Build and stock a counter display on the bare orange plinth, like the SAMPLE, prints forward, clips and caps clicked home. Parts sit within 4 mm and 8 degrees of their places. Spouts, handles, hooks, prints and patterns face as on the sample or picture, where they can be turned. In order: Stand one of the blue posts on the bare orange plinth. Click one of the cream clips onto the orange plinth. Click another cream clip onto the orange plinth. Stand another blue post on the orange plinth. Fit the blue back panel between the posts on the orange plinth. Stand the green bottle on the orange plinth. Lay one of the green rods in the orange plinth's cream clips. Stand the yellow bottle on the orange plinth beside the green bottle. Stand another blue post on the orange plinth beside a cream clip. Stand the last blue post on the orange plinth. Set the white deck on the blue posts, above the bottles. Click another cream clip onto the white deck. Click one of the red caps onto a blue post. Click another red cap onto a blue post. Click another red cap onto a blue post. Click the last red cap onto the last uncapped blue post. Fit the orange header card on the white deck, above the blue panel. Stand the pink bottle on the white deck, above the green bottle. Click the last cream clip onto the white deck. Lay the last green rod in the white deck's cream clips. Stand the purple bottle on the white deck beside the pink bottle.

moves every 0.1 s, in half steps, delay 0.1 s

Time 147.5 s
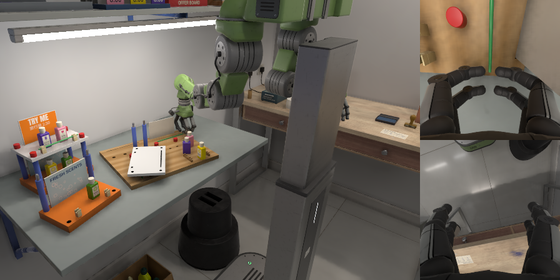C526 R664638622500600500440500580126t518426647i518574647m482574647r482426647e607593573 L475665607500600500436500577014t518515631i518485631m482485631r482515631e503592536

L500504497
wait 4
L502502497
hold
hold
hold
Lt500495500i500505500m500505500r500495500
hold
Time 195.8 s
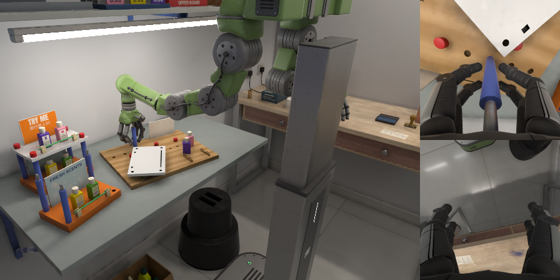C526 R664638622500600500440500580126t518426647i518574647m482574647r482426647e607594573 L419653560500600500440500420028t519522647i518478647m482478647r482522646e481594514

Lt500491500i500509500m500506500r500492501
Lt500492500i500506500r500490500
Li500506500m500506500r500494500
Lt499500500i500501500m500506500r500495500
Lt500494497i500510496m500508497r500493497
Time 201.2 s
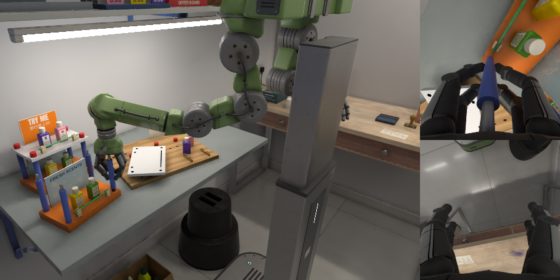C526 R664638621500600500440500580126t518426647i518574647m482574647r482426647e607594573 L421648482501600500400501497013t518514646i518485646m482493643r482505643e497594480

L507528500t500501500i500499500m500499500r500501500
L506532499t500501500i500498500m500498500r500502500
L506536499t500501500i500497500m500498500r500502500
L507540498502500494500t500505500i500494500m500493501r500508501
L507540498t500507500m500490502r500512502
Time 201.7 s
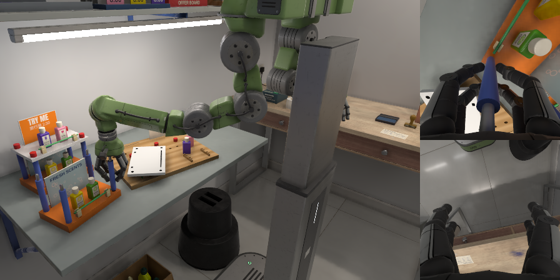C526 R665639622500600500440500580126t518426647i518574647m482574647r482426647e607594573 L421651482501600500400501497019t519517647i518482646m482491643r482507643e496595480

L507536498t500507499m500490502r500512502
L507534498t500503500m500492502r500509502
L507532498t500499500
L504524498m500497501r500503501
L501514498504500498500t500499500
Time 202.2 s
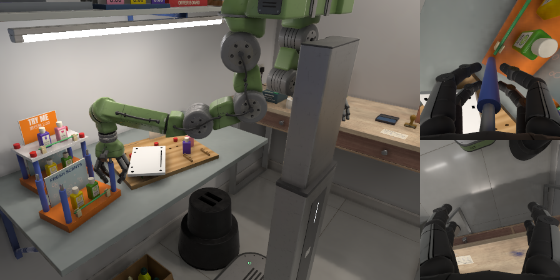C526 R665639621500600500440500580126t518426647i518574647m482574647r482426647e607594573 L421652482502600499400502497029t518523646i518478646m482479646r482521646e496595480

L497508498504500501500
L496502499503500502500
L496496499r500501500
L498494499
L500494497
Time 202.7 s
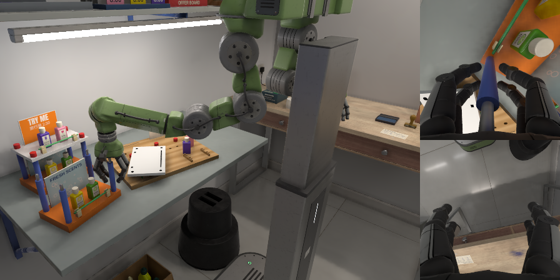C526 R664638621500600500440500580126t518426647i518574647m482574647r482426647e607594573 L420651482501600501400501497029t518522646i518477646m482478646r482522646e496595480

hold
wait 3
L500500500
hold
L502502501
hold
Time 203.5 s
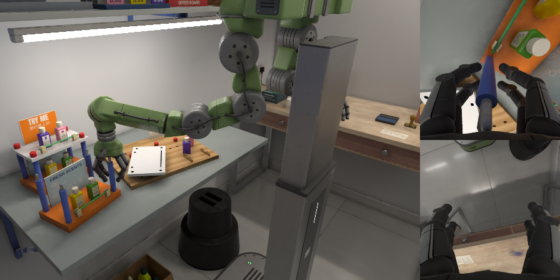C526 R664638621500600500440500580126t518426647i518574647m482574647r482426647e607594573 L420651483501600501400501497029t518522646i518477646m482478646r482522646e496595480

hold
hold
L501478498t500506500i500494500m500493500r500506500
L501452498t500512500i500489500m500488500r500512500
L501420498t500516500i500484500m500483500r500516500
L501400498t500518500i500482500m500481500r500518500
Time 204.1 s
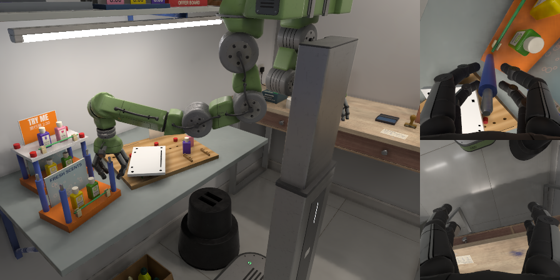C526 R664638621500600500440500580126t518426647i518574647m482574647r482426647e607594573 L420644483501600501400501497043t518530646i518471647m482471647r482529647e496591480

L501396498t500518500i500481500m500481500r500519500
L502410501t500518500i500480500m500481500r500519500e484460501
L501434508t500517500i500480500m500481500r500519500e488478503
Re500502500 L503458520500498500500t500516500i500481500m500481500r500519500e495486506
L507482538500498503500t500519500i500481500m500481500r500519500e506498512
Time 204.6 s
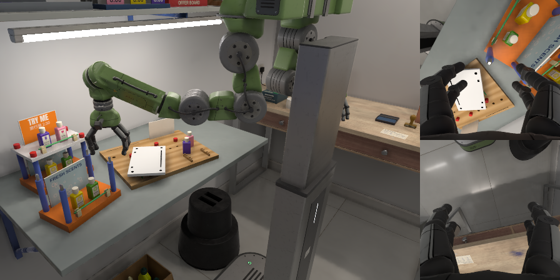C526 R664638621500600500440500580126t518426647i518574647m482574647r482426647e607594573 L421622484500600501400500497099t519558647i518442647m482443647r482557647e494582481

L512502557500496503500t500511501m500486500r500514500e512510517
L518524579500494500500t500506500
L526542595498494496500t500504500m500498500r500502500
L533556603498494493500t500502499
L539564600499494492500e514526528
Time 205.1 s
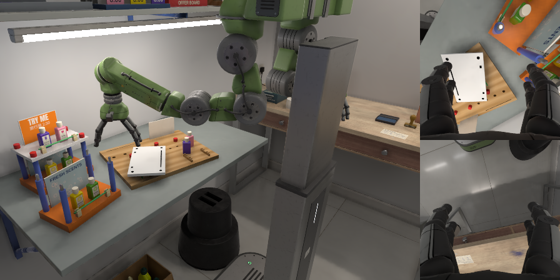C526 R664638621500600500440500580126t518426647i518574647m482574647r482426647e607595573 L425627504501600499400501493126t519574647i518426647m482426647r482574647e496588488

L549562588499494494500e524522521
L557556571
L562550550502496504500
L561544532504496508500
L544540515
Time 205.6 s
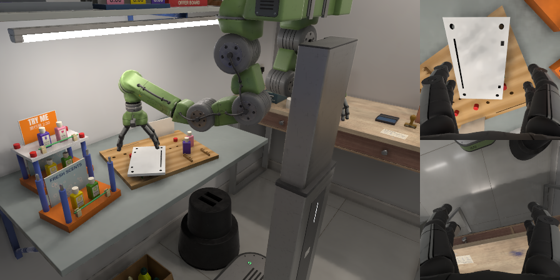C526 R664638622500600500440500580126t518426647i518574647m482574647r482426647e607595573 L439642524502600498401502488126t519574646i518426647m482426647r482574647e507597490

L522534504503498502500
L506522499
hold
hold
hold
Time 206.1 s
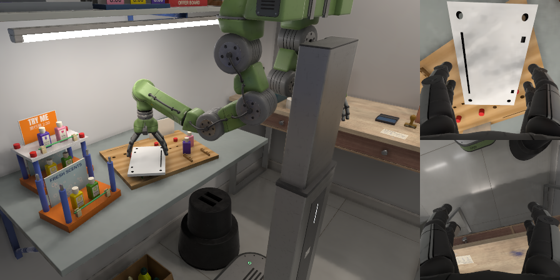C526 R664638621500600500440500580126t518426647i518574647m482574647r482426647e607595573 L443648525500600500401500487126t519574646i518426647m482426647r482574647e509601489

hold
hold
hold
hold
L500498497
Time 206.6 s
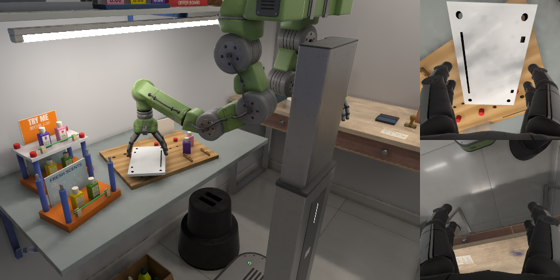C526 R664638621500600500440500580126t518426647i518574647m482574647r482426647e607595573 L443648525500600500401500487126t519574646i518426647m482426647r482574647e509601489

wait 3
Lt500502500i500498499m500498499r500502499
Lt500509495i500491495m500491495r500509495
Lt500518489i500481489m500481489r500519489
Lt500523483i500475484m500476484r500525484
Lt500519484i500479485m500479485r500521485
